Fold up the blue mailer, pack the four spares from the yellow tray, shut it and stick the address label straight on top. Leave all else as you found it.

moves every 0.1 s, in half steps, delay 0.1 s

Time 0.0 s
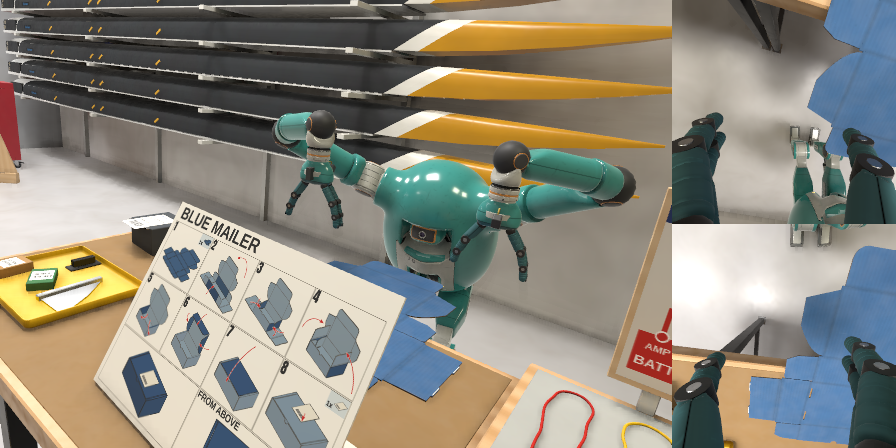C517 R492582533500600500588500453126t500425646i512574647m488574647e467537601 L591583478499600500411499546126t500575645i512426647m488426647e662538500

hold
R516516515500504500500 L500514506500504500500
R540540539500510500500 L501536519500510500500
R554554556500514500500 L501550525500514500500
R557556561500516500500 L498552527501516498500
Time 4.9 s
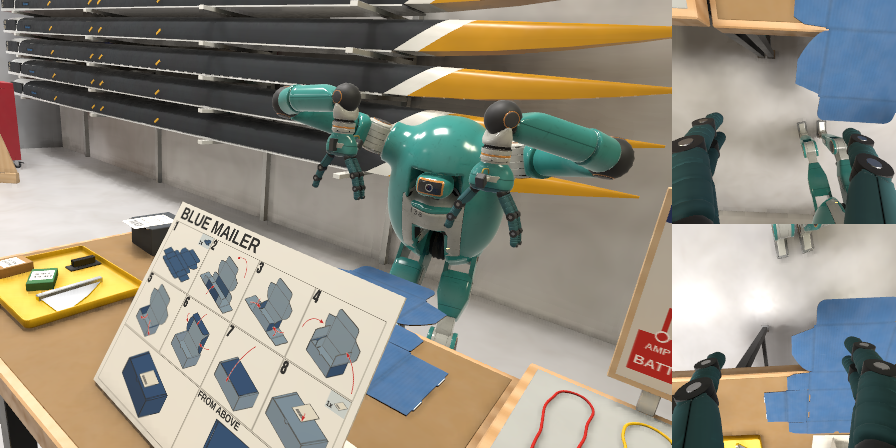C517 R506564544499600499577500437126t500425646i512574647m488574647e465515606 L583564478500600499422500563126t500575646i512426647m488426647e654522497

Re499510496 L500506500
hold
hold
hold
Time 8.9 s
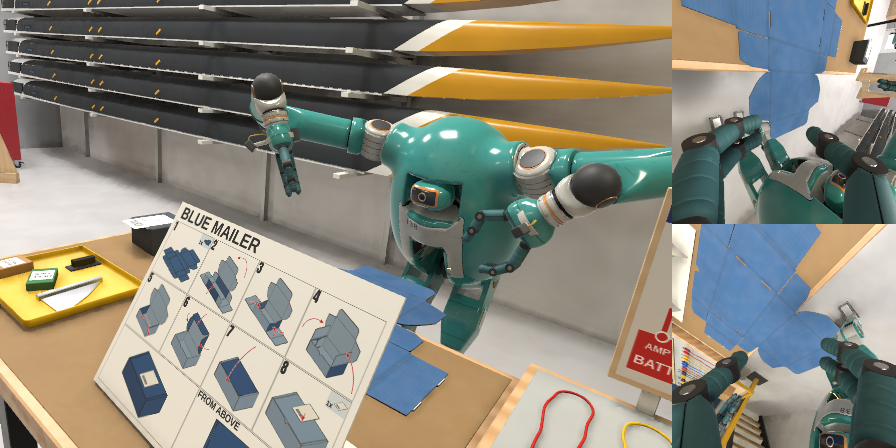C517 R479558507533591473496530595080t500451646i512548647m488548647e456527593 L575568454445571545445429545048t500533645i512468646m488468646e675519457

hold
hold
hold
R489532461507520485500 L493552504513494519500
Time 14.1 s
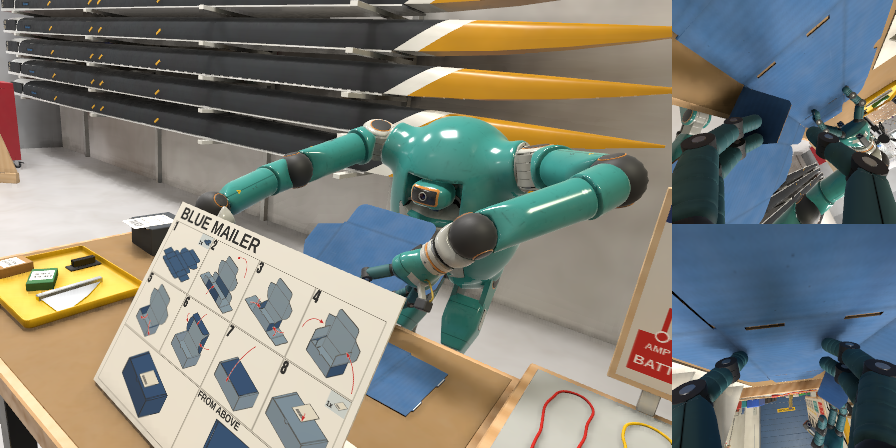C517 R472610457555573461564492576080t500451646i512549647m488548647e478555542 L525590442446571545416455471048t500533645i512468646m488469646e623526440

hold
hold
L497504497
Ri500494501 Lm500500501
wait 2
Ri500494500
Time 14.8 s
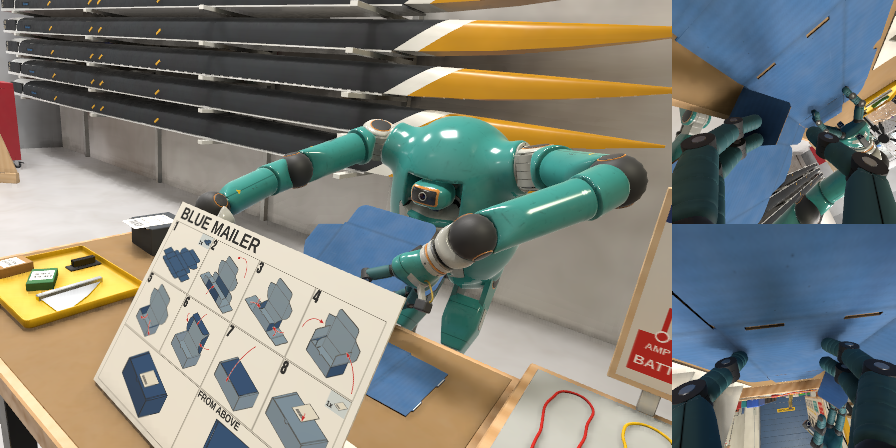C517 R472610457556573461564492576080t500451646i512548647m488548647e478555542 L525591442446571546416455471048t500533645i512468646m488469647e623527440

hold
L492494491499490489500t500508500i500492500m500490500
L482480478494476471500t500516500i500484500m500480499e462446509
L474468467492468458500m500479499e438430517
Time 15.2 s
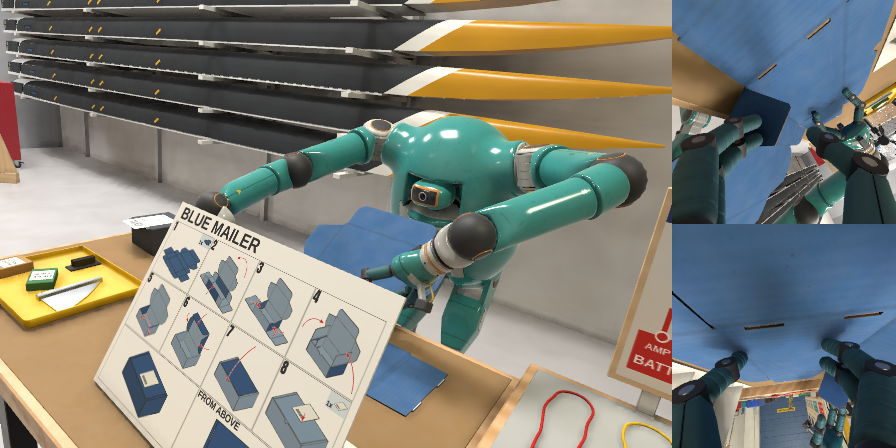C517 R472610457555574461564492576080t500451645i512549646m488548647e478555542 L524590441448574542415459467056t500537645i512464646m488464647e620522441

L473466465491464453500m500483498e422430524
L469476470489466455500e414446530
L462486480486472456500
R496502507t500508500i500489500m500492500 L453512503483482459500m500504501
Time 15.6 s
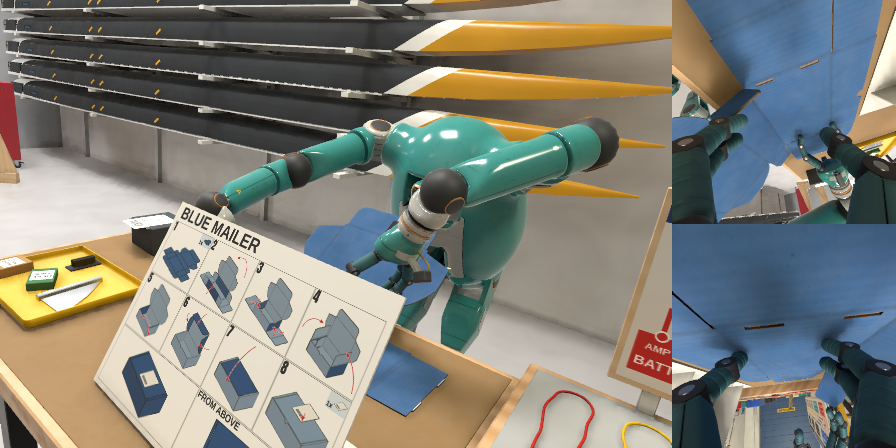C517 R472610457555574461564493576080t500451645i512549646m488548647e478555542 L519584434467591525416484448083t500549645i512452646m488444645e601510447

R488468519t500512500i500487500m500489500 L436538531477496464500m500507501
R479440535494492505500i500488500m500489500 L428560551474506467500m500507501
R476432551483482509500t500509500i500495500m500490500 L428566558473508471500
R478448566474472515500t500504500i500495500m500495500 L441568549479506479500
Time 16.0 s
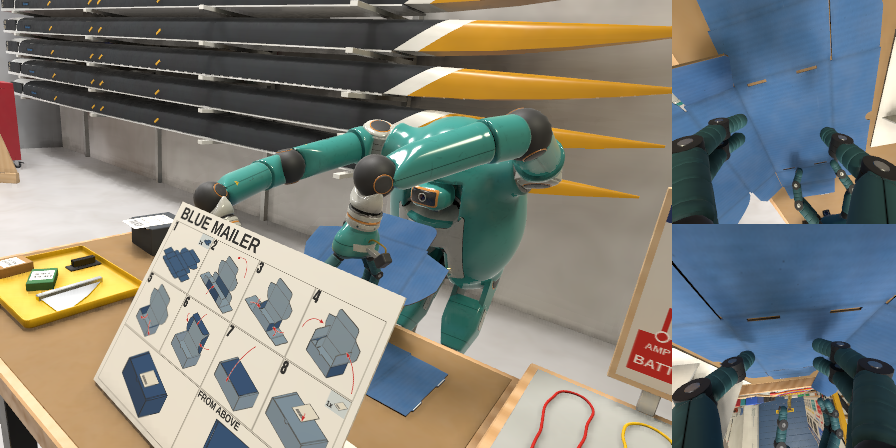C517 R469602462555574461561497579058t500461646i512536646m488538647e468552554 L506593441492599508415497447081t500549645i512452646m488450646e576515461

R477460577466462521500t500504500m500496500 L456564535487504488500
R475466582461458524500t500512498i500490499m500491498 L473558521m500501500
R475468584461456524500t500502500i500498500m500498500 L486550512498502499500
R477470583462456522500 L494544507
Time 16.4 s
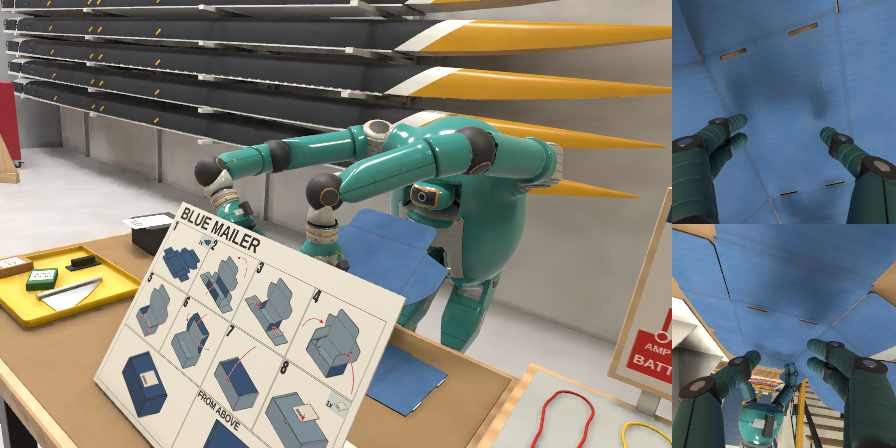C517 R464594477553573458539522589047t500467645i512532646m488532647e461551570 L498605448500600500414500449080t500549645i512452646m488451646e566524468

R478472581462458522500 L499540502
R496490576470466518500 L500528500
R529516569479476513500 L502524501
R556542563490486505500 Li500501501m500502501
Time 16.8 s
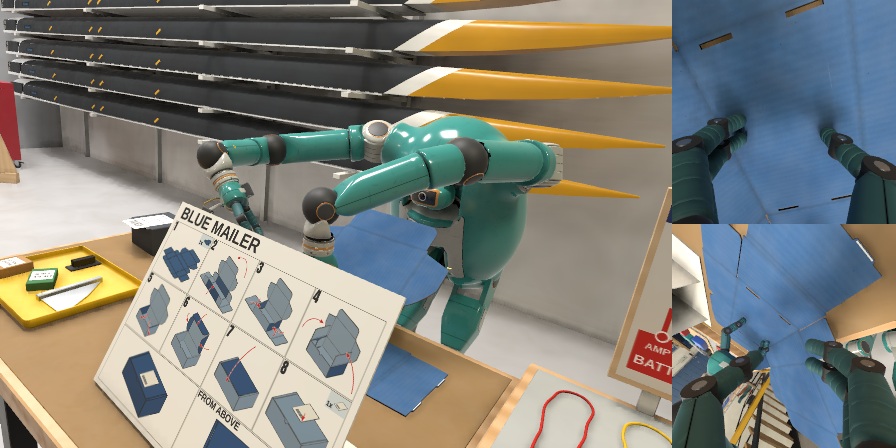C517 R462589496554571455504552586047t500467646i512531646m488531647e457551595 L497610448500600500414500450081t500549645i512451646m488451646e565529469

R574556558
R571558540
R553552510 Lm500503501
R528542475
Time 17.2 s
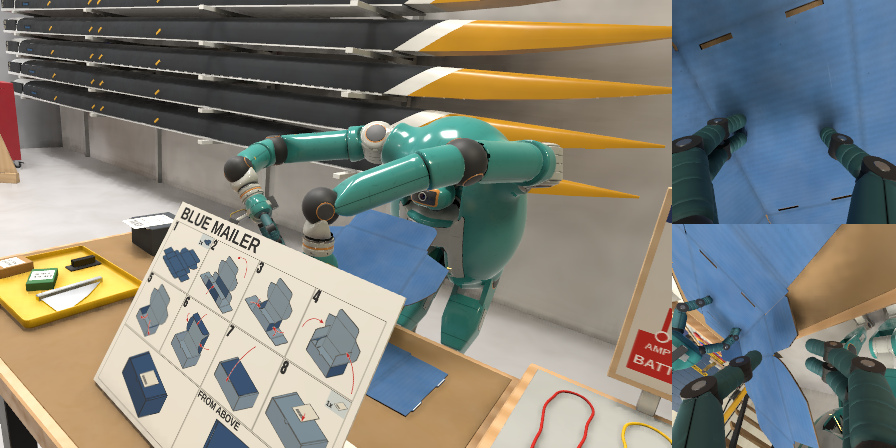C517 R476599507554571455499554584047t500467646i512531646m488532647e458553606 L497610448500600500414500450081t500549645i512451646m488451646e565529469

R505528443 Lm500503502
R485504431
R478476441 Lt500501501i500502502
R481458451 Lm500504501
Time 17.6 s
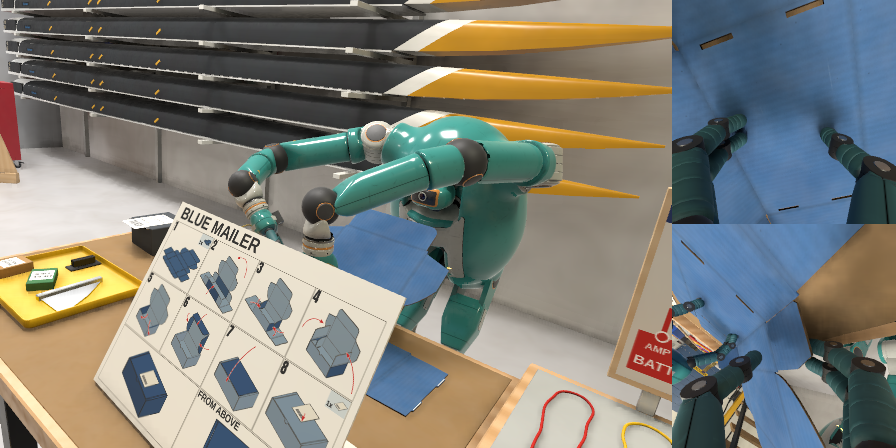C517 R478604496555571455499554584047t500467646i512532646m488532647e458558594 L497610448500600500414500450080t500549645i512452646m488451646e564529469

R492450452 L502524501m500504501
R508454452
R530464455m500498499
R525464458504510499500t500491500i500509500m500507499e499476470
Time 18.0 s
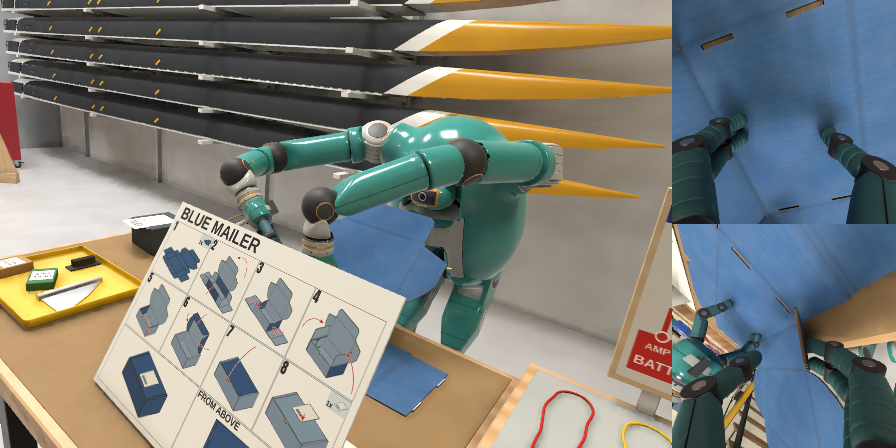C517 R477595487555571455499554584049t500467646i512532646m488534647e458555586 L497610448500600500414500450080t500549646i512452647m488451647e564529469

R493452460515528500500t500484500i500516500m500516499 Lt500497500i500502500m500503500
R458440464523544501500m500517499 Lt500492500i500505500m500506500
R439432467527552500500m500514499 Lt500488500i500509500m500509500
R434424482527554500500m500504500 Li500509500
